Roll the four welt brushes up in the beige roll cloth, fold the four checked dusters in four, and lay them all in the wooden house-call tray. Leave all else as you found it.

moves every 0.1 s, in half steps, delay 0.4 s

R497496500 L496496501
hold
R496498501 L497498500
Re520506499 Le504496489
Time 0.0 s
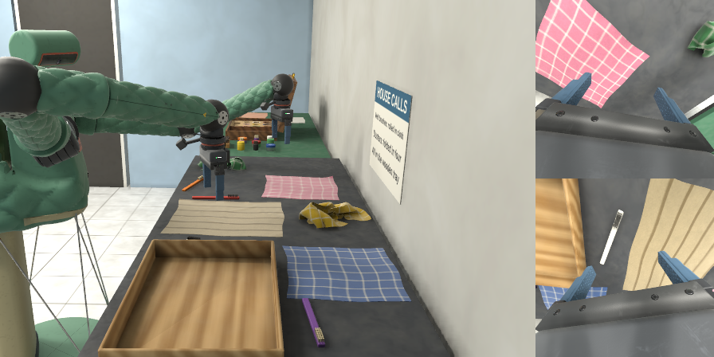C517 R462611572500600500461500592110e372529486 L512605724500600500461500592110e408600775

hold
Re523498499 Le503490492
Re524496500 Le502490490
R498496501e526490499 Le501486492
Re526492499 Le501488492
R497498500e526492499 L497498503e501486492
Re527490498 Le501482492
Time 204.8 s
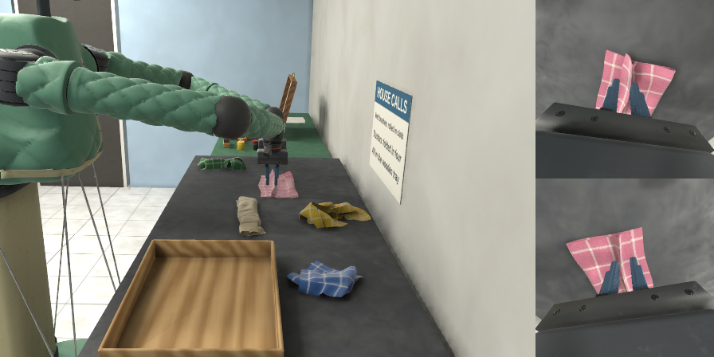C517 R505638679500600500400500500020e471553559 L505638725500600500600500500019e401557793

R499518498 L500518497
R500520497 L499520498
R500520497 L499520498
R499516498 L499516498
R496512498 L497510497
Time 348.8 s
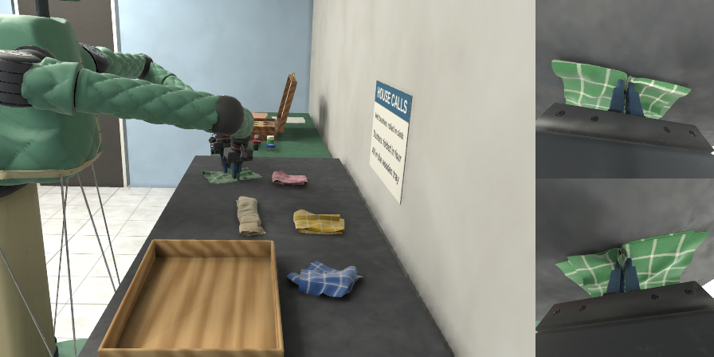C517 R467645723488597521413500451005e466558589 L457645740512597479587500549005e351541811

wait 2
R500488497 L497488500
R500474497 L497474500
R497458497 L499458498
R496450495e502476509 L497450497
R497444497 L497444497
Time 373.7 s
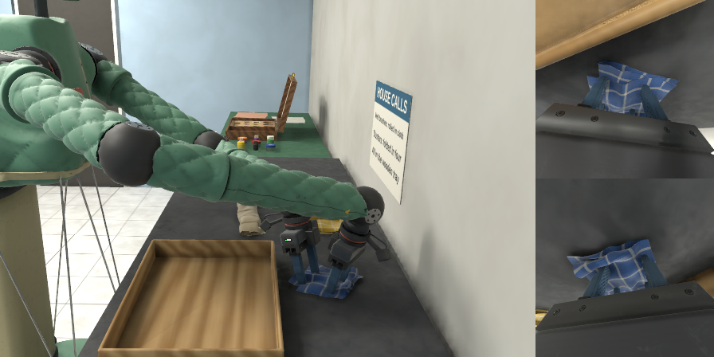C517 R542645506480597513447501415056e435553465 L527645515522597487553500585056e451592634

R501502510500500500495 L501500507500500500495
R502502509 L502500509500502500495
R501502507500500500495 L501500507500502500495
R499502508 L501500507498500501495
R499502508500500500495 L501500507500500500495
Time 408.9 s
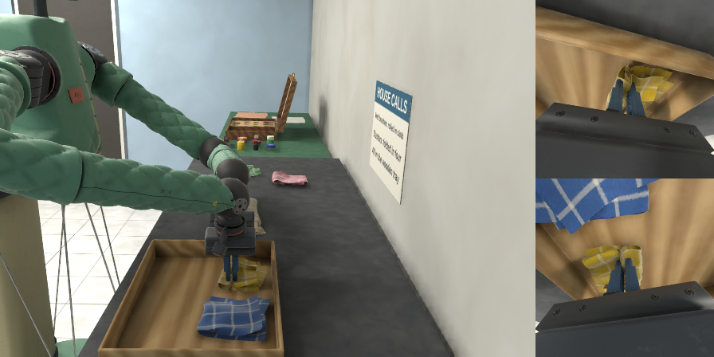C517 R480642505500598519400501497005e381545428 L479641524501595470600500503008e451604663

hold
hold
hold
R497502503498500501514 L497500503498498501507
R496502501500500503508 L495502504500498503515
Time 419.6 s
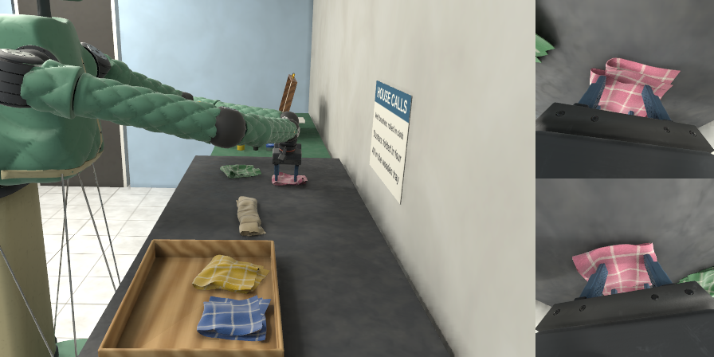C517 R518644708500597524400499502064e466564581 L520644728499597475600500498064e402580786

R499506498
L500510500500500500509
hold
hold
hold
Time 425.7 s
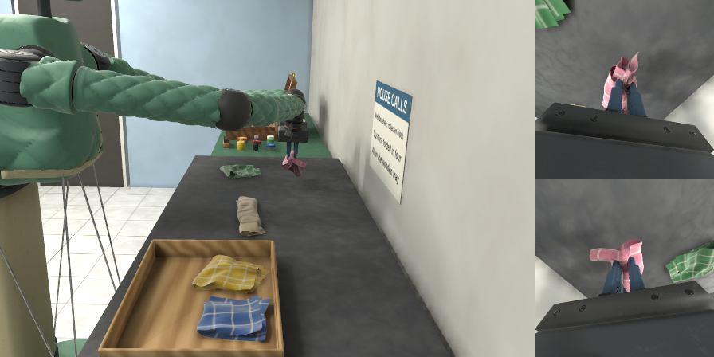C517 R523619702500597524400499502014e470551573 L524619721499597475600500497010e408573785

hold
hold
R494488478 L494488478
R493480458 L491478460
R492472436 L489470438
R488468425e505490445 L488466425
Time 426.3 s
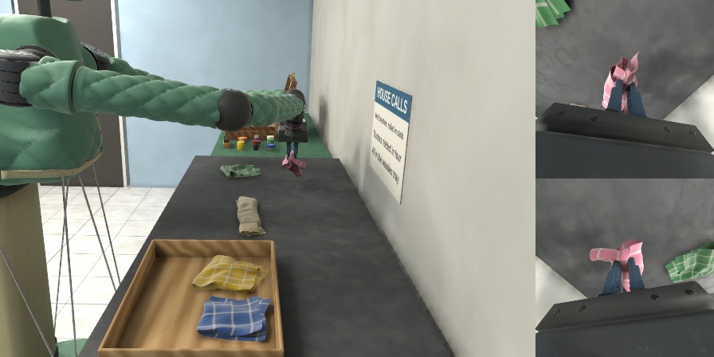C517 R523619701500597524400499502014e470551572 L524619720499597475600500497010e408573785

R489466417 L487466415500498500500
R486468414 L486468414
R486474411 L486474411e541508465
R486480411500498500500 L486478411
R489486414e493500434 L488484413
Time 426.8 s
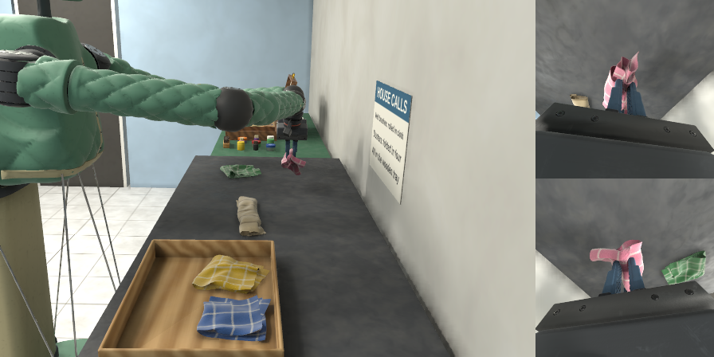C517 R521612685500597524400500502014e472547555 L522613705499597475600500498010e413574781

R489492414e492498436 L487490415
R490492416 L487492415
R490494416 L489494417
R490494416 L490494416
R490496413 L490494413499500498500
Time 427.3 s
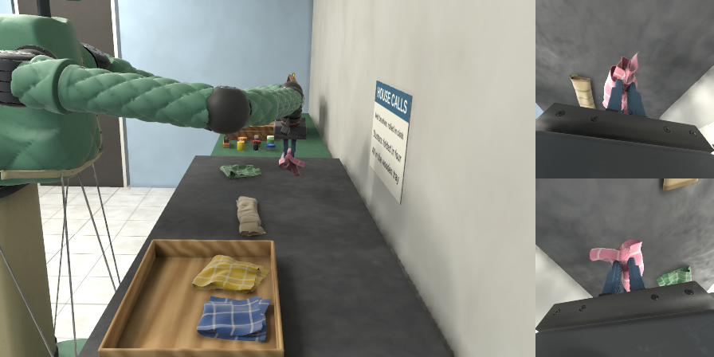C517 R518608663500597524400500501014e470544532 L519608682499597475600500498010e422576773

R491494410497498500500e479500433 L489492411
R489494411e478496435 L489492411
R489492411e475502434 L489492409
R491496407e473504436 L489494409499498498500
R491496407 L489494409
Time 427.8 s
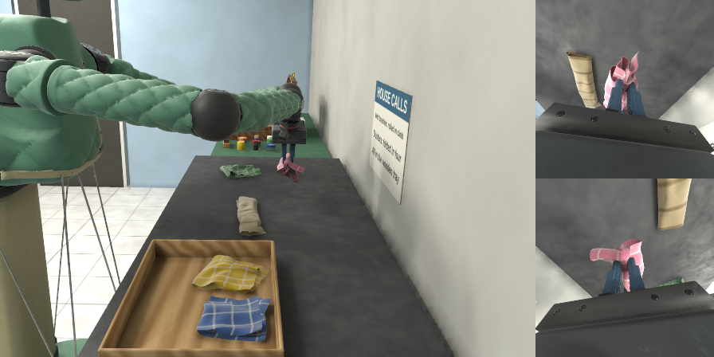C517 R516608641500597524400500501014e465544512 L517608660500597475600500498010e431579763

R491494410499500498500 L491496410
R491494407 L490496406499500498500
R491496407e465500438 L490494406e540508431
R491496407 L489494409499500498500e539504432
R491494407497500500500 L491494410
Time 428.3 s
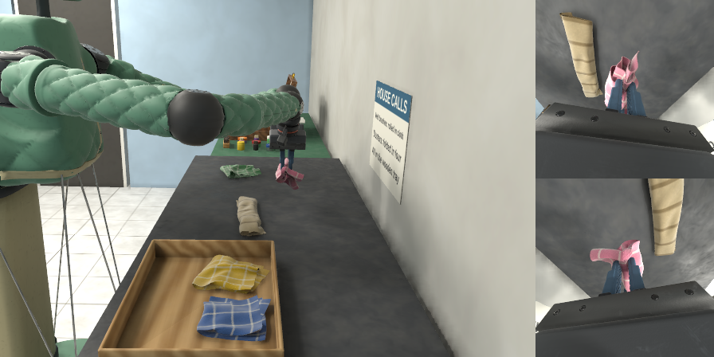C517 R514607617501597523400501500014e456542492 L515607637501597474600499499010e440583749

R491496410 L491494410499500498500
R491496410499500498500 L491494410
R489496409499500498500e458502449 L489496409496500498500
R489496411e459498453 L489496411
R491496410497500500500e459500456 L488496410
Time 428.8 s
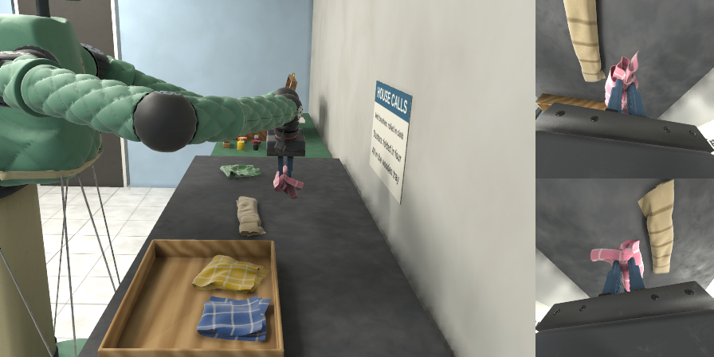C517 R512606593501598522400501500014e445541474 L513606612502596474600498499010e450584732

R491496410496500498500e455502454 L488494410499500498500
R489496414e459498459 L489496414497498497500
R489496414 L489494414
R489498414499498498500 L489496414497500497500
R490492416497498497500 L490490416
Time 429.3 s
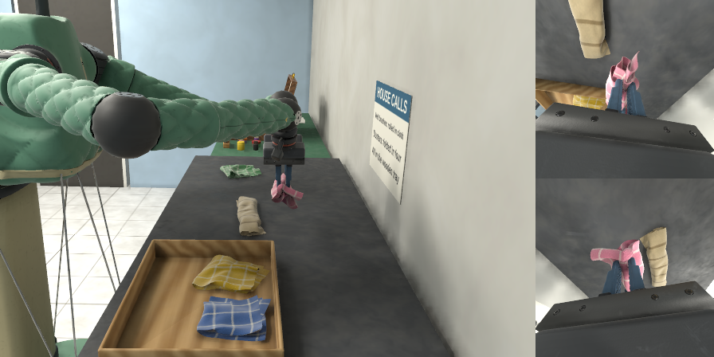C517 R511606569502598521400502500014e431540458 L511606588502596472600498499010e456585713

R487496415e454500466 L486498417
R487496415e457498469 L486498417497498497500
R489496417497500497500e458496470 L486496417
R487500418e457504471 L484500418497500497500e508502421
R487494418497500497500e455502473 L487494418497500497500
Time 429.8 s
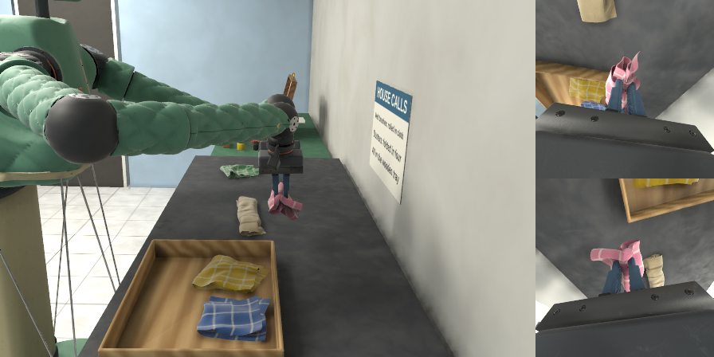C517 R508606546504598519400504499014e416539446 L508606565504596471600496500010e461585694

R485498415497500497500e452500473 L484494418496498495500
R483504417496498495500e455506476 L482502418
R485500415e456500477 L482498415496500495500
R485500415495500497500 L482498415496500495500
R484500418496500495500 L482500418496498495500
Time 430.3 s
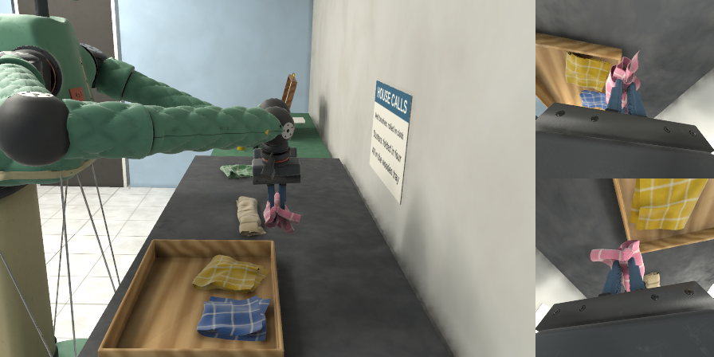C517 R505606523506598518400506499014e402538437 L505606543507595469600493501010e462584676

R483502419496498495500 L483500419495498494500
R484502421496498495500 L483502422
R485502425496500495500 L484502427498500494500
R485504425496500495500 L484502427496500493500
R485506428498500494500 L485502428496498493500
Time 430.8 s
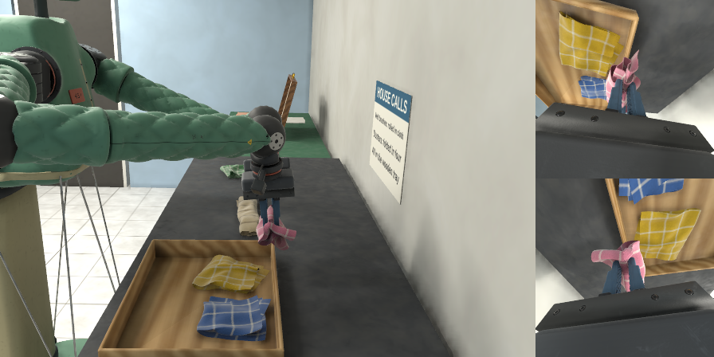C517 R501608501509598515401510497014e387537430 L501607520510594467599490502010e461583657

R486506430496500493500e468496491 L485504431496498493500e484486427
R489510430496500493500 L486510432496500493500
R489514430498500491500 L488514431496500493505
R488522428498500491500 L488522431498500491500
R488524434496500490500 L489524435498500489500
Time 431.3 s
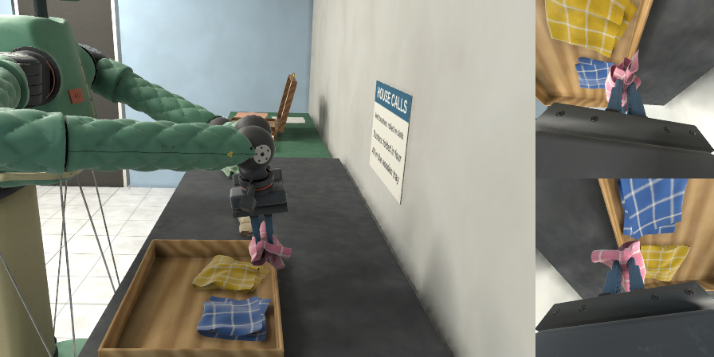C517 R498610481514598513401514497014e374537425 L498609500515592465599485503010e458581640

R491522447498502491500 L491522450499500490500
R494516463499502493500 L494516466499500493500
R497508481 L496506483
R497500497
hold
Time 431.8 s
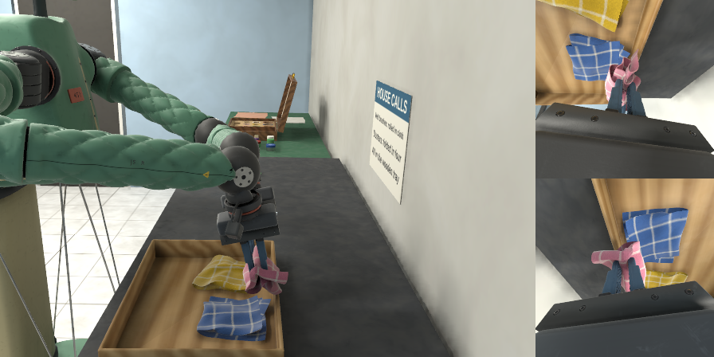C517 R496616463522597511403522497014e364537423 L495615482522590463597478503009e453580625

hold
hold
R493510501501500489500 L493508501498500489500
R487522501500500479500 L489520502499500477500
R480528501500500473500 L481530503500500476500
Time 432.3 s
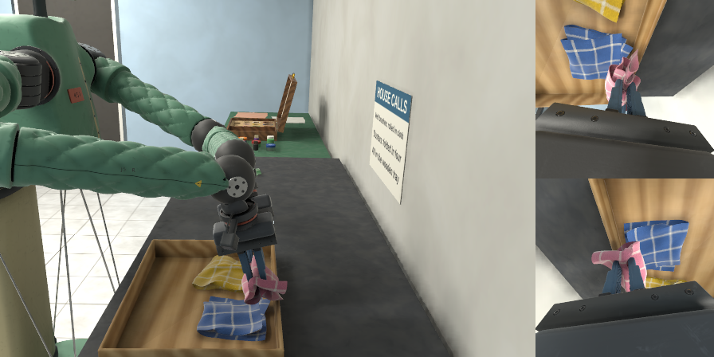C517 R496617460523597511403523497014e363537422 L495616480523590463597476503009e452580623

R477530501502500477500 L479530503500500479500
R474530501 L474530504e492512491
R473526502 L471526504500500497500
R470522502498500504500 L469522503501500504500
R466520500498500507500 L466520503501500507500
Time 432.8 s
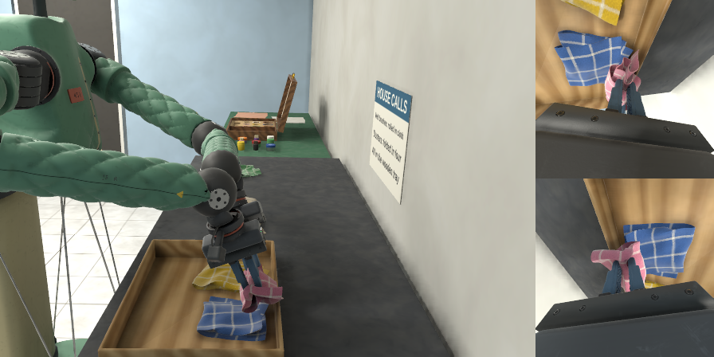C517 R493623460538592511408538497014e354537421 L492622479537585463592461503009e452584625

R463518500499500514500 L464516502499500514500
R464516502500500521500 L464514502498500523500
R470514502498500528500 L467514502498500528500
R476514503498500531500 L474514504499500530500
R489514502499500530500 L487514503499500530500
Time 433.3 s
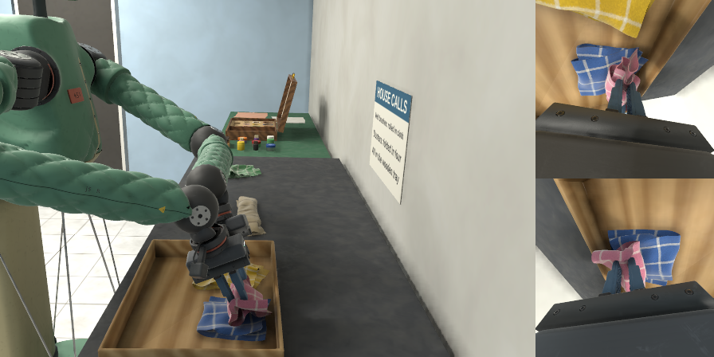C517 R485630460534593511406535497014e350537421 L484629480534587463594465503009e450588626

R501516502498500525500 L500516503498500525500
R511518501497500521500e566512512 L513518502499500520500
R515518502499500517500e564510513 L517518504500500516500
R517516501501500513500 L517518504499500511500
R514520501499500508500 L514518504499500508500
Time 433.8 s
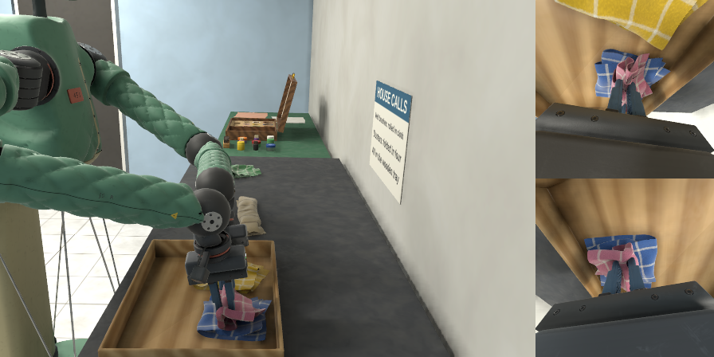C517 R481635460511599511401511497014e359539422 L480634479511592462599489503009e447593624

R513518502498500504500 L513516502
R508514501498500504500 L510512502500500503500
R501510502 L503508503
R500506503 L500504503
hold
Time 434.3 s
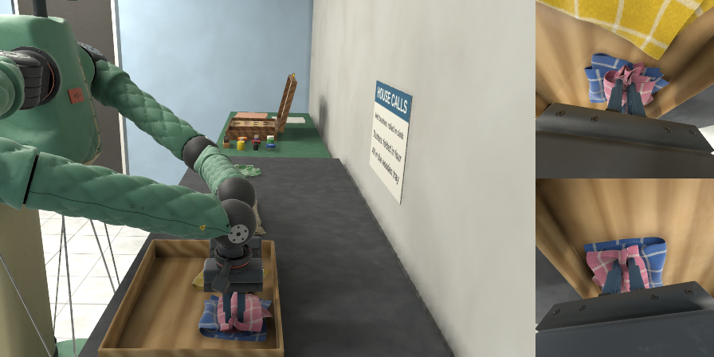C517 R485640460500599511400501497014e369541424 L485639479502592462600499503009e445594622

hold
hold
R496500501498500501500 L498500504501500502514
R496500501500500503514 L497500503500500503506
R493500501 L494500502
R490500504500500500508 L491498502500500500497
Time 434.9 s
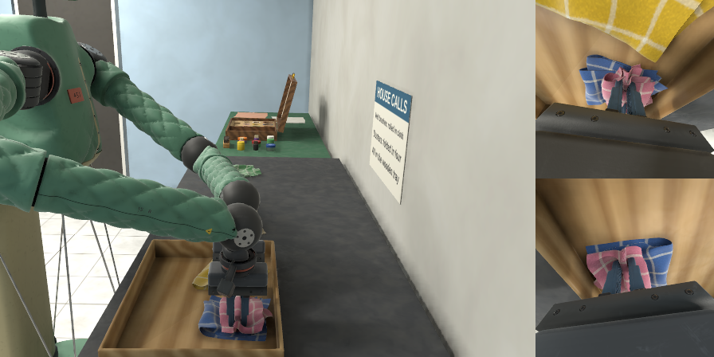C517 R486641460499599510400499497014e371541425 L485641479501592462600500503009e444594621

R489498502 L490496504502500499506
R489498502 L490496504500500500512
R490498504500500500506 L491498502500500500500
R490498504500500500512 L490498501500500500506
R491498502 L490496501
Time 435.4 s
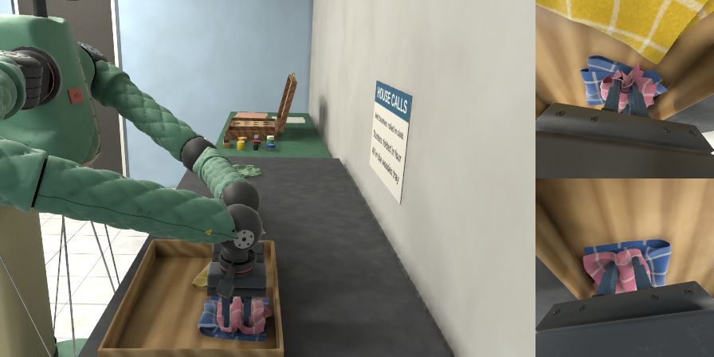C517 R485642460498599510400498497022e371541424 L484641480500593462600501503022e444595621

R491500502500500500511 L490496501500500500506
R490498504 L490498501
R490498504500500500506 L490498501500500500506
R491498502 L491498502
R491498502500500500506 L491498502500500500506
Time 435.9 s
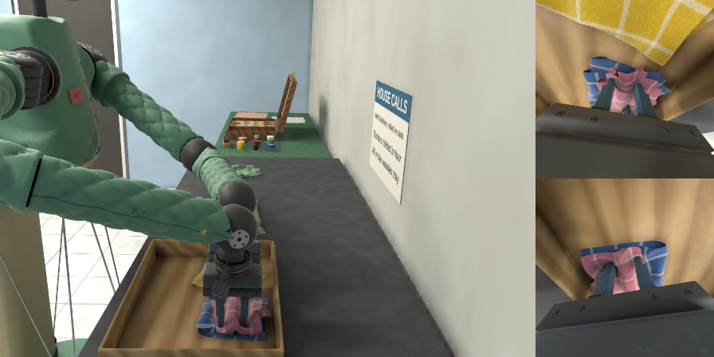C517 R483642460498599510400498497040e369541424 L482641479500593462600502503040e444596622

R490498501 L490498504
R490498501500500500507 L490498504500500500506
R491500502 L490498501
R491500502500500500506 L490498501500500500506
R490500501 L490498501
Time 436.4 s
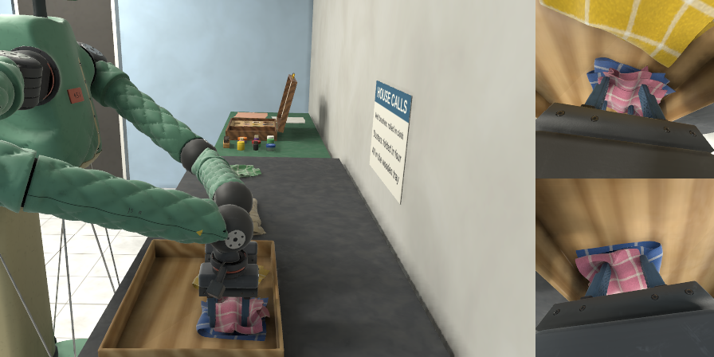C517 R481642460498599510400498497052e367541424 L480641479500593462600502503052e443596622

R490498501500500500506 L491498502499500498506
R490500504 L490498501
R491500502500500500504 L491498502500500500504
R494498502 L496498501
R500498503499500498504 L501498502502500499504
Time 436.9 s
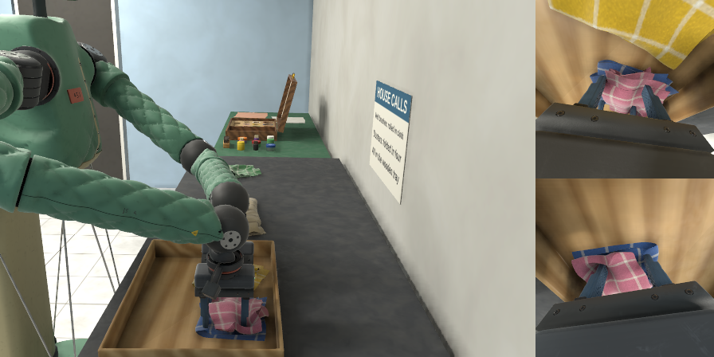C517 R479642460498599511400498497070e366541423 L478642479500592462600501503070e443597623

hold
R503498503499500498504 L503498503499500498504
R503498503 L503498503499500498500
R503498503500500500505 L505496503500500497504
R503498503 L504496502
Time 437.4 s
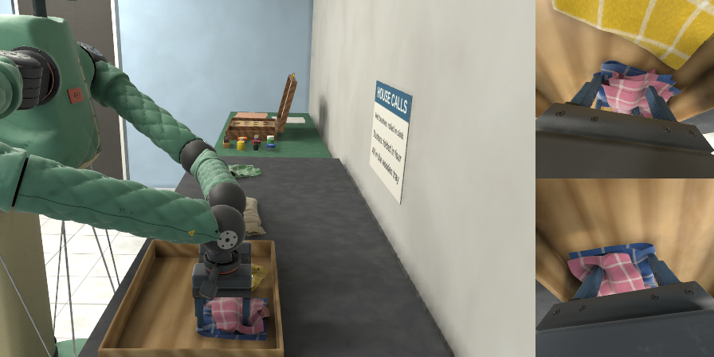C517 R479642460499599510400500497078e365541423 L478642479501593462600500503078e443597622

R503498503
R501494502 L498494501
R498486501 L498486501e500486484
R498468501 L500468503
R498450504 L498448504498500501500
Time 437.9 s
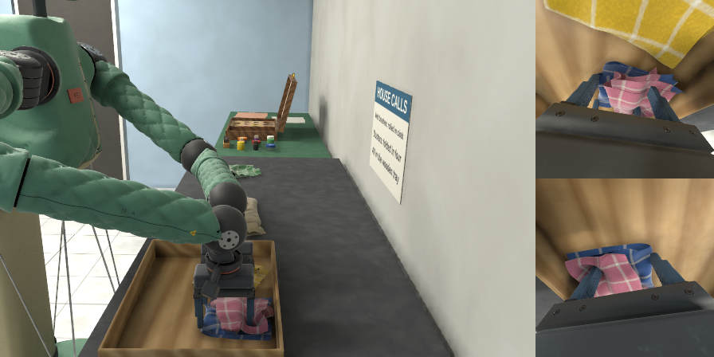C517 R480642460500599510400500497086e366541423 L479642479502593462600499503086e443597623

R498440504 L497438503
R497438503 L497438503
R498440501 L497442503501500502500
R500444503 L496444501
R500464503 L497462500
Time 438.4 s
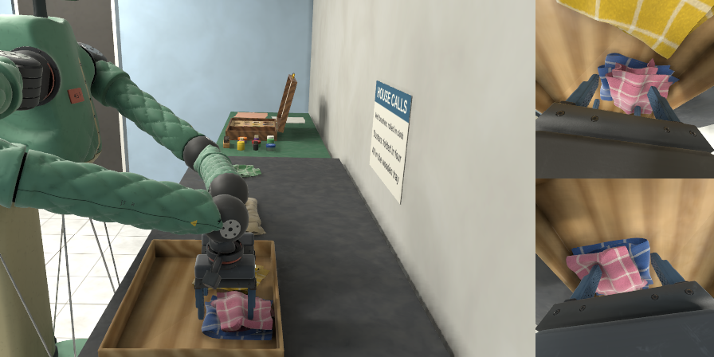C517 R480634460500599510400500497086e363539423 L480633479502592462600499503086e446593623

R498484501 L498484501
hold
hold
R497496503
hold
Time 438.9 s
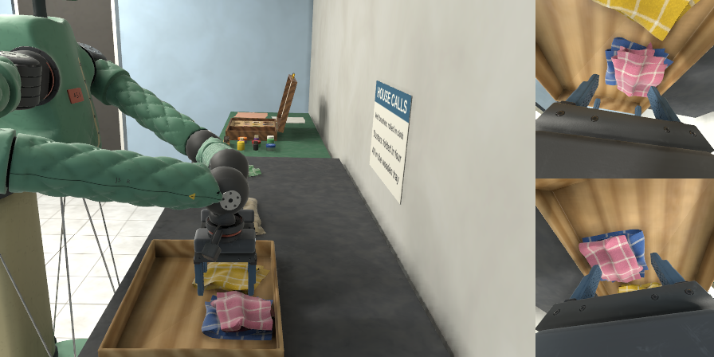C517 R480624460500599510400500497086e361538422 L479623479501593462600500503086e448589622

R497496505 L497496505
R498496507 L497498508
R498496507
hold
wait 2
R498502501501494504495 L494500500500494503495
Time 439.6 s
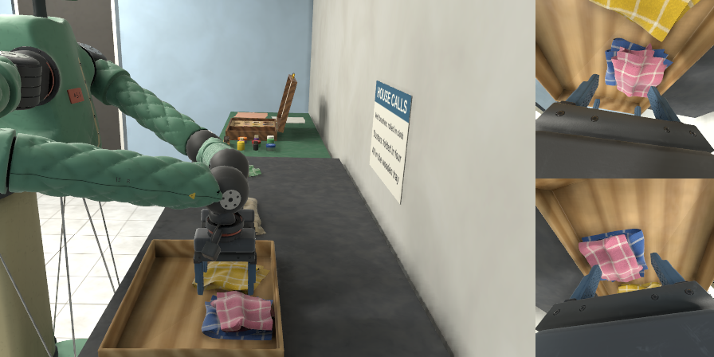C517 R480624461500599510400500497086e361538422 L479623480501593462600500503086e448589623

R500506500502488509500 L493504498501488507500
R501512502504484510500e542504509 L492512494504484510500
R503514500504480510495 L491516492504482510495
R500516497502480511500 L488518492502480511500
R499520498502482511495 L492518497504482510495
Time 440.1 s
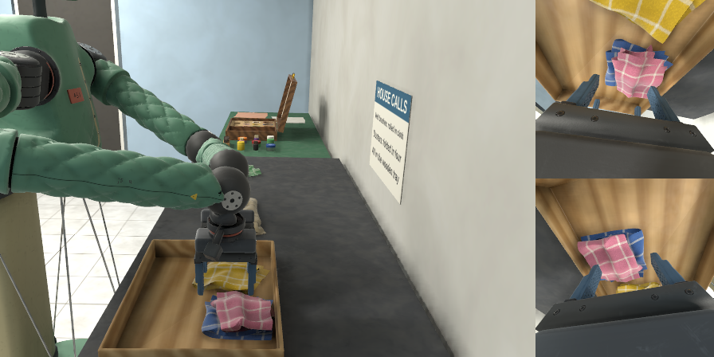C517 R480625461496599511400497493081e363538423 L479624480500593463600502507081e447590622

R500520500501486507500 L492518497502486509500
R500520500501490504495 L493520498501490504495
R498522501 L496524501
R500526503498498501495 L498524501500498500495e490500482
R500528503 L498526501e490500482
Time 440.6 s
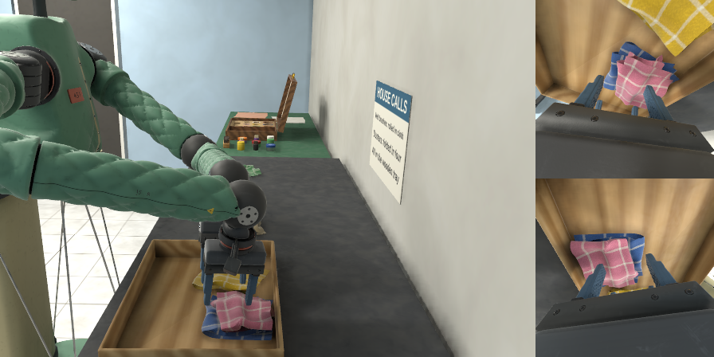C517 R481630460485598512403488477071e370539424 L477630477497594465597511523071e444592618

R500526503500500500495 L498528501500500500495e489502481
R498520501 L497522503
R497516503500500500495 L497516503500500500495
R497508503 L498506501
R497502503500500500497 L500500503500500500497
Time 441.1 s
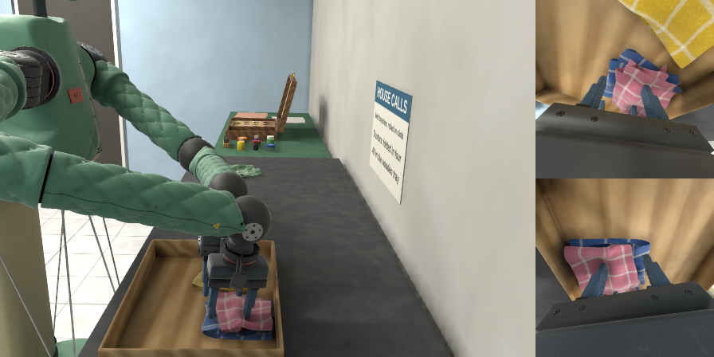C517 R482638460483598512404487474056e374541425 L477637477497594466596512525056e442595618

hold
L497498503
hold
hold
hold
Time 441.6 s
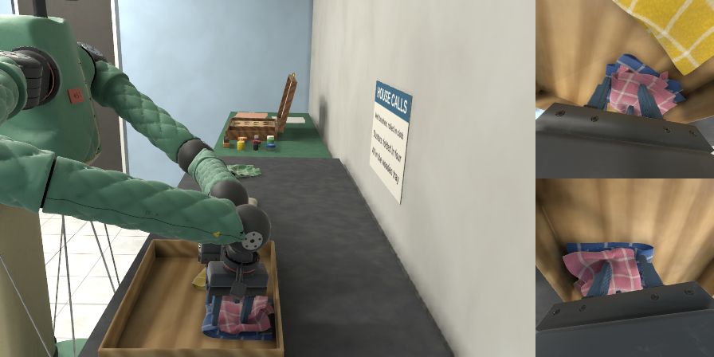C517 R481641460483598512404487474048e374542425 L477640477497594466596512525048e442596618

R500498503498500501494 L500496503498500501495
R503498503 L503496503
R504498505498500501500 L504496505498500501500
R503498503498500501495 L503496503498500501495
R503496503498500504500 L503498503498500504500
R503496503498500504495 L503498503498500504495
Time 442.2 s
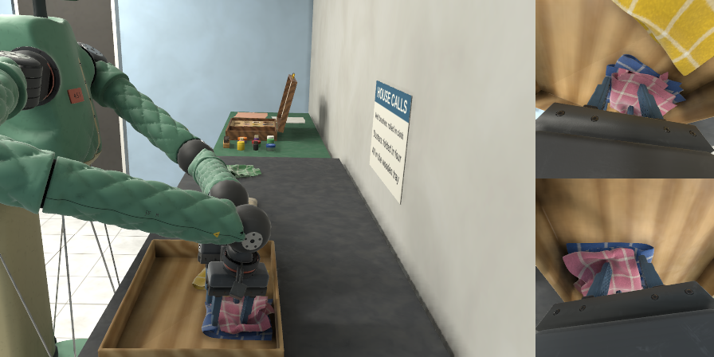C517 R482641460483598512404487474042e375542426 L477640477497594465596513525046e442596618

R503498503 L504496505
R503498503498500501495 L504496505498500501495
R503498503 L503498503
R504498505498500501495 L503498503498500501495
R503498503498500504500 L503498503500500503500
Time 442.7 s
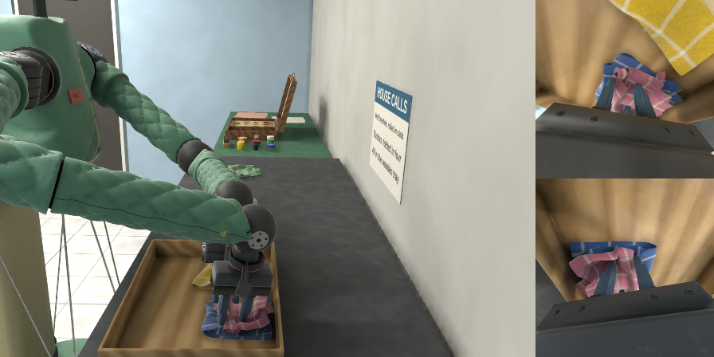C517 R483641460481598511405484474032e377543426 L479640478494593464596516525033e442596618

R503498503498500504495 L504498505500500503495
R503498503 L504496505498500501500
R503496503498500501495 L504498505498500501495
R503496503498500501500 L503498503498500501500
R504498505498500501496 L503500503500500503496
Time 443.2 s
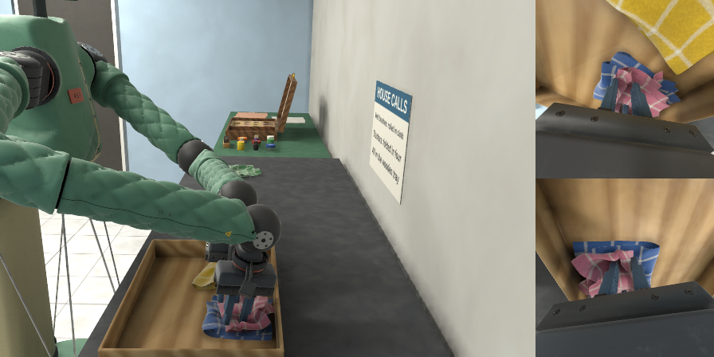C517 R484641461479597510405482475018e380543427 L480640478492593463595518525019e441596618

R504498505497500503500 L504500505500500503500
R504498505497500503497 L504498505498500501497
hold
R500498503500500500497 L500498503500500500497
hold
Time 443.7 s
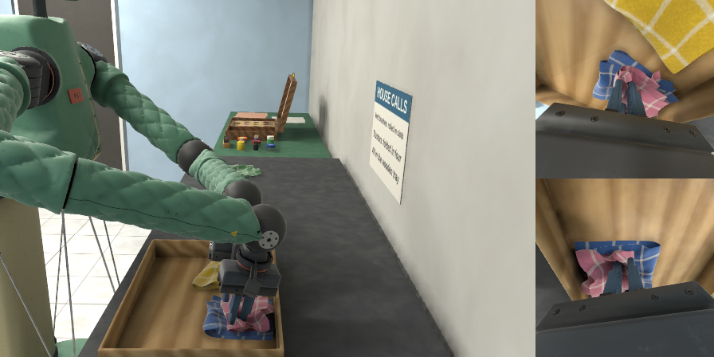C517 R486641461477597509405480475011e382544428 L481640478490592462595520524010e441596618

hold
R497490500502500496500 L497490503502498496500
R497478503502500490497 L497478503502498490500
R497468503504500486500e483486493 L497468503504500486505
R500460503504500483500e481488493 L498462504504502483500
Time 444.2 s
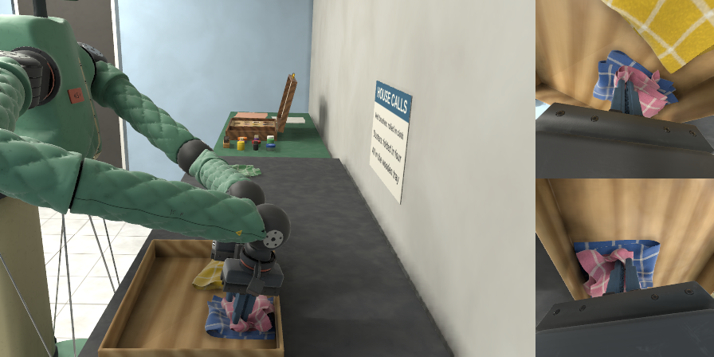C517 R486641461476597508406478475006e383544429 L482640478489592462595521524003e441596618

R503454503503504479500e474490491 L504456505504504480500
R504456505503508479500 L510454505503508479500
R507460505503512479505 L514458507501510480500
R507466505501510483500 L514466507501510483500
R503480503501506492500 L508480506
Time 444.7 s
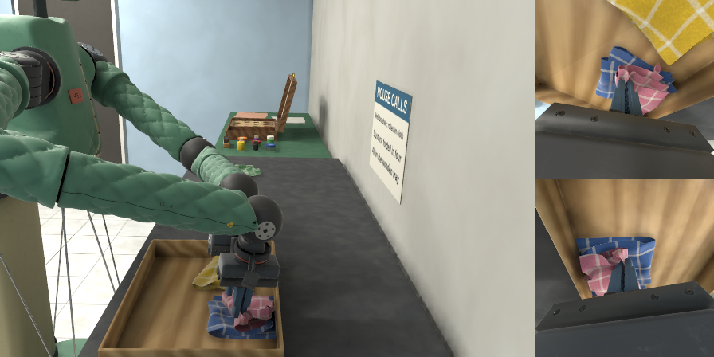C517 R487635461486598511404489475003e375540426 L482634479499593464596510525003e444592620

L500492503500502497500
hold
hold
hold
hold
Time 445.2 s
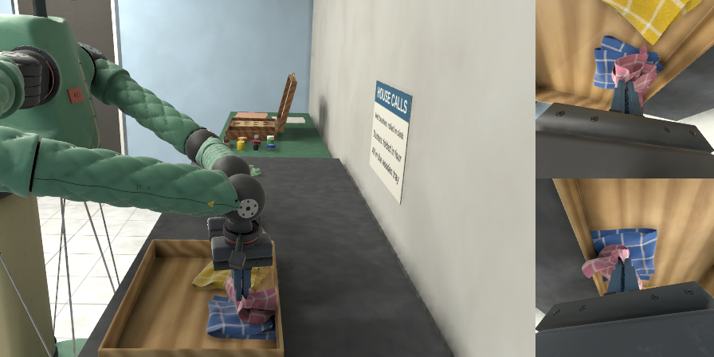C517 R488627462500599512402502482003e369539424 L485627479509593465598497518003e447588621

R500484503500504497500 L501484504499504498500
R503472503499506496500 L504472505499506496500
R503460503499508493500 L507460505499508493500
R503454503499508493500 L507454505499508493500
R504452505499508493500 L510450505499508493500
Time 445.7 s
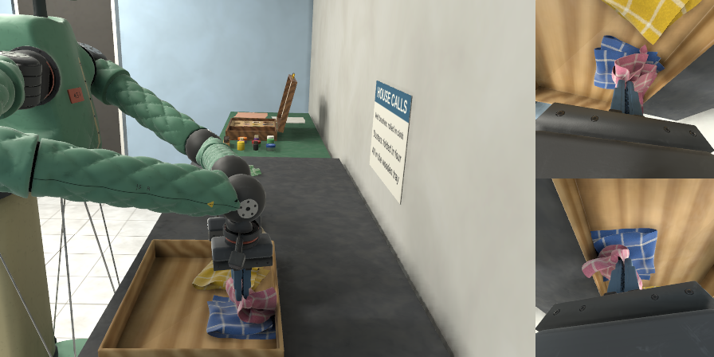C517 R488627462501599513402503483003e369539424 L485626479509593465598496517003e448588621

R507450505499508493500 L510450505499510493500
R510450505499508490500 L514448507499508490500e511464488
R511446506501508489500 L517446507499508490500
R514444507501508489500 L519444507501506489500
R514444507501506489500 L518446508501506489500
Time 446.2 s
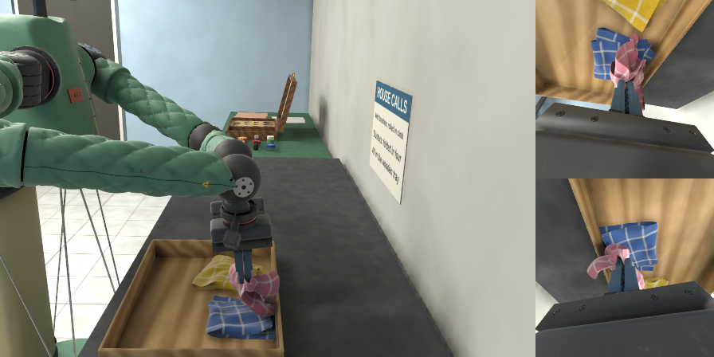C517 R490616462508599511401509490003e365537423 L488615480512592464599490510003e451583623

R514454507499504490500 L515452505501506489500
R510466505501504492500 L510466505501504492500
R504480505 L504480505
R500490503
hold
